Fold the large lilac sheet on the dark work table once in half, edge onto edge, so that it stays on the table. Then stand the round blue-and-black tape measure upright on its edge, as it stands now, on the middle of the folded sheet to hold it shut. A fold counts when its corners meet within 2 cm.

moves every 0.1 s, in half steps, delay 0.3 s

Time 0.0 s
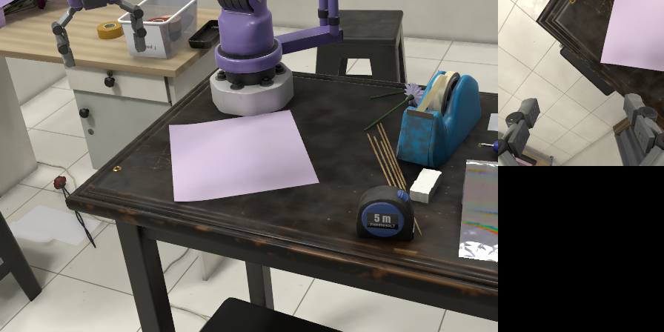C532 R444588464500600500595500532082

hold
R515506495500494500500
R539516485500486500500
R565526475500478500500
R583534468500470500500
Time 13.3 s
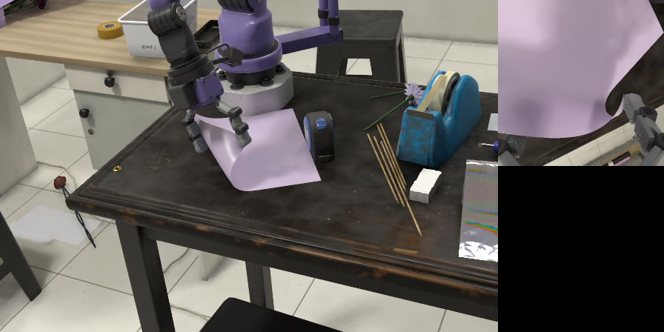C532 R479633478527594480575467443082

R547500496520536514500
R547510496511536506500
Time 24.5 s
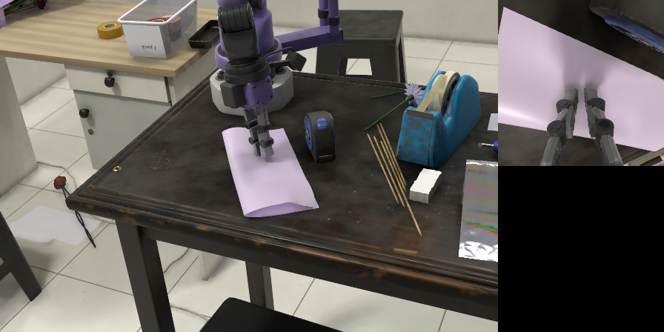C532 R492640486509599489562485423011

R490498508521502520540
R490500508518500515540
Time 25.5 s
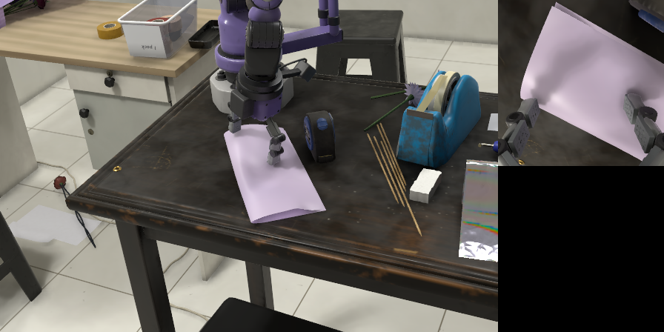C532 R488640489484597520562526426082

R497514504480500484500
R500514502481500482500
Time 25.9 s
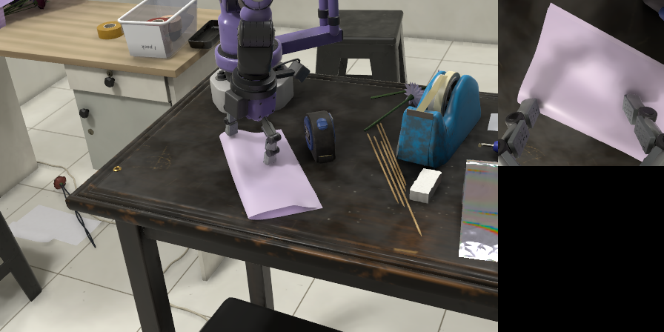C532 R487642490488598513563518425082

R500506502493500495500
hold
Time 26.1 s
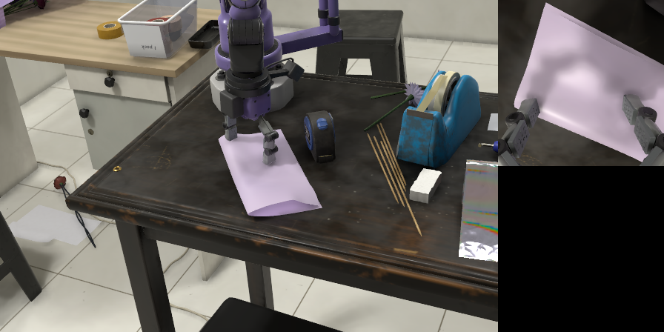C532 R487643490495600506564507424082

hold
hold
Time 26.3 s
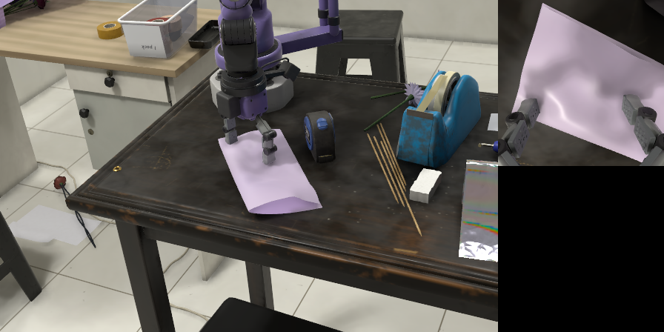C532 R487644490500600501564501423082

R496478497
R489452496500496500500
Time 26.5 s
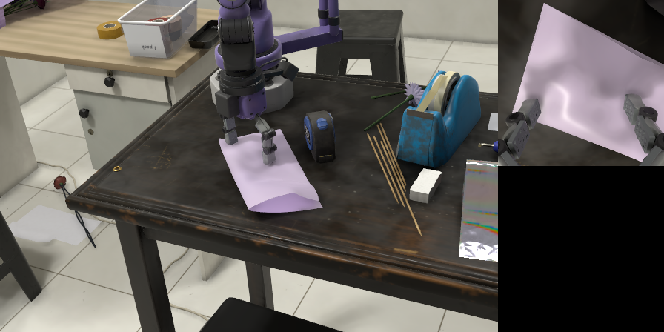C532 R487644491500600500564500424082

R479430494500484500500
R475416493500468500500
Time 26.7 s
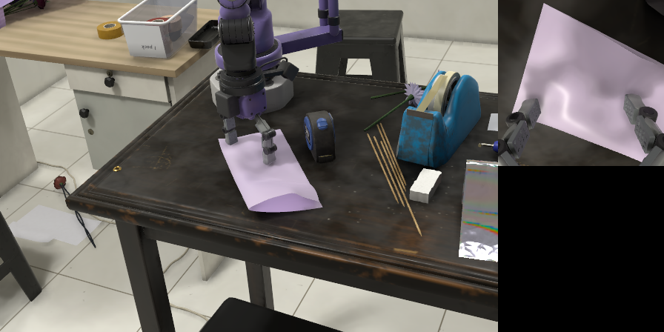C532 R487644490500600500564500424082

R487414496500452500500
R508422501502440500500
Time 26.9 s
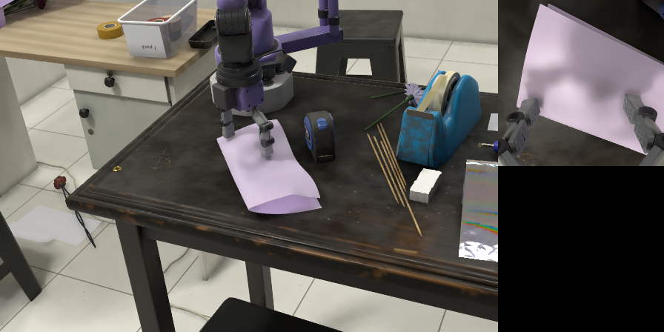C532 R486639490500600500565500424082

R538442505502436500500
R566464508500438500500
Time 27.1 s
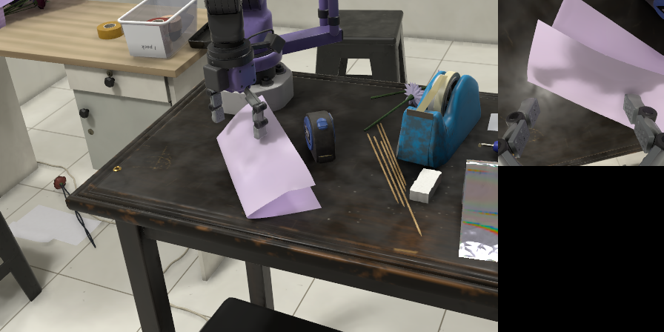C532 R483630489500600499573499432081

R585482511500444500500
R593494513502450500500
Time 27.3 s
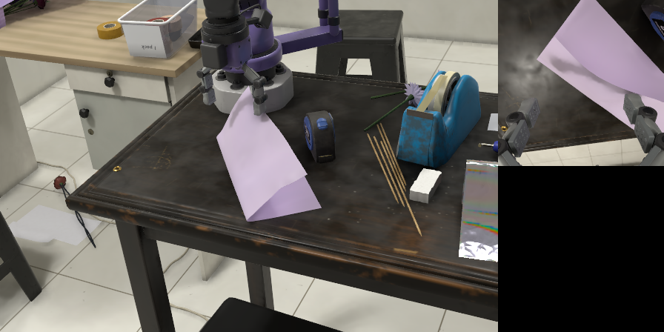C532 R483621490500600500587499450081

R585500511502458500500
R574500509500464498500
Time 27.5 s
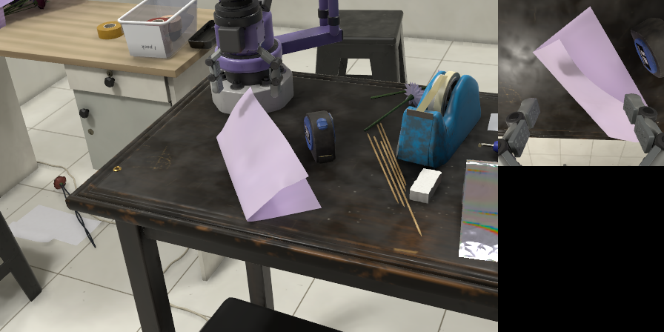C532 R490617490500600500596500471081

R558500506501472496500
R542500505500480498500
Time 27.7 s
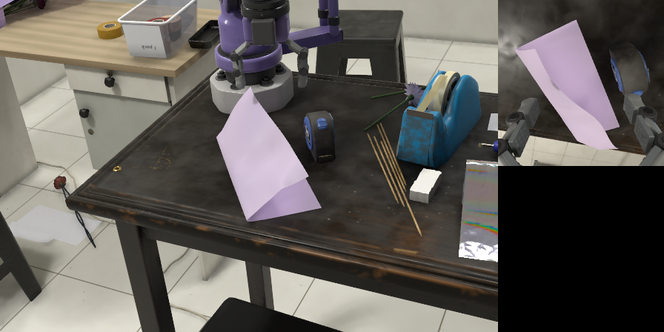C532 R500616492499600500599501490081

R522500502
hold
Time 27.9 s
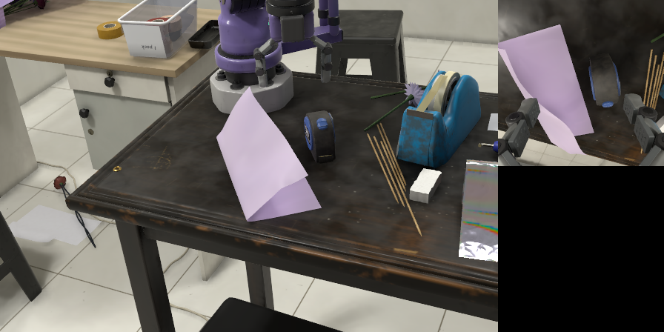C532 R508616493499600500600501504081

hold
hold
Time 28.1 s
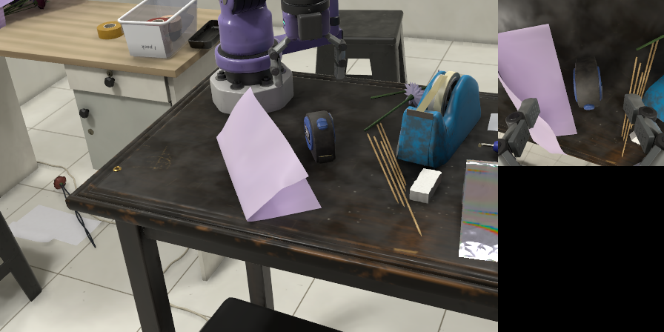C532 R513616493499600500599501511081

R501512492500500498494
R503528484500498500483
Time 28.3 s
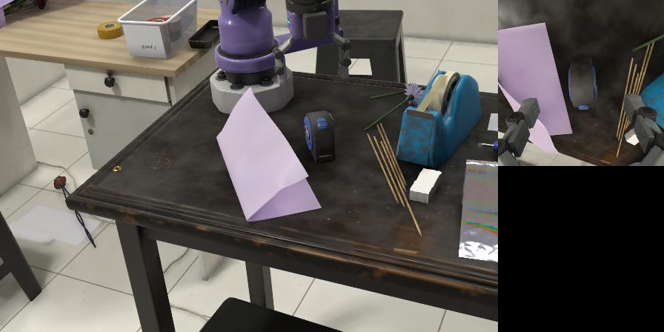C532 R514616493499600500599501512081

R504540478
R505548474500500500474
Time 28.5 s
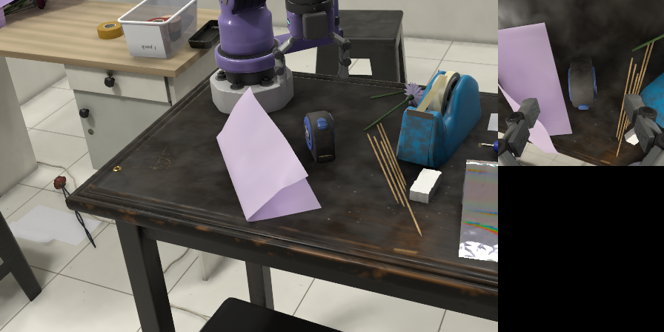C532 R514616493500600500599500512081

R504554478
R502554486498500500491
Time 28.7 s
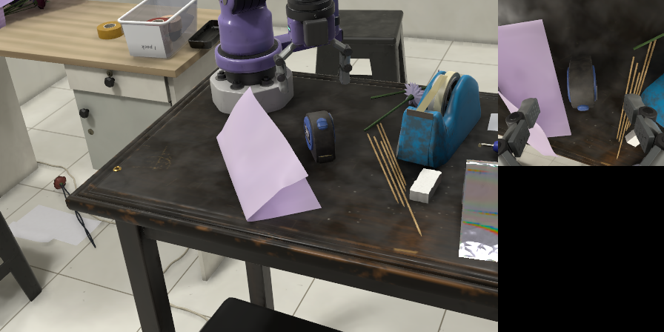C532 R514619491500600500599500513081

R501544494
R500530498
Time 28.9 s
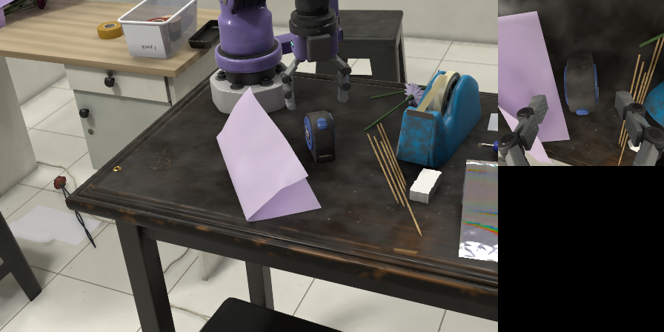C532 R515625489500600501599500513060

R500516500
hold
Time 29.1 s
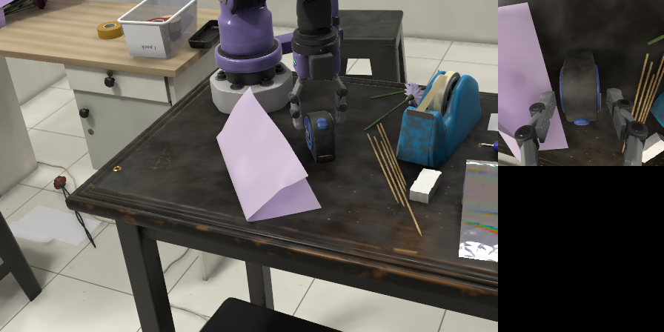C532 R515631487500600501599500513052

hold
R500500500500500500468
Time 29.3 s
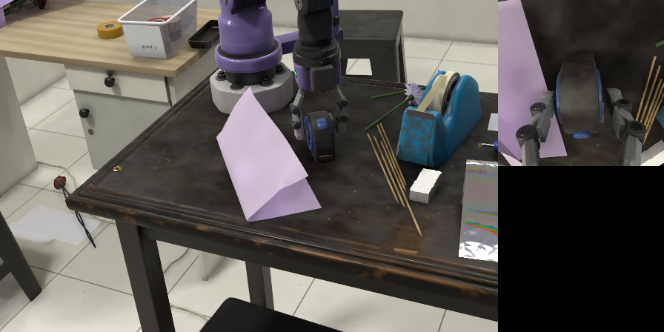C532 R515634487500600500599500513052

hold
hold
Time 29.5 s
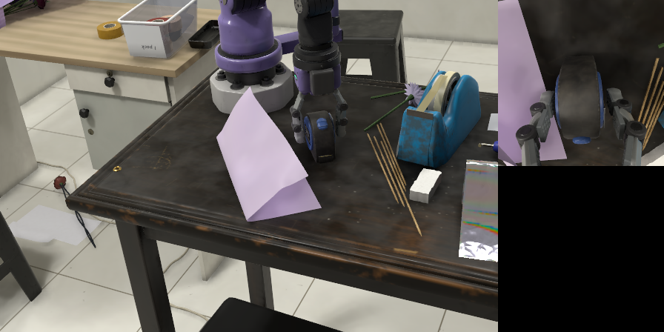C532 R515635487500600500599500513052

hold
hold
hold
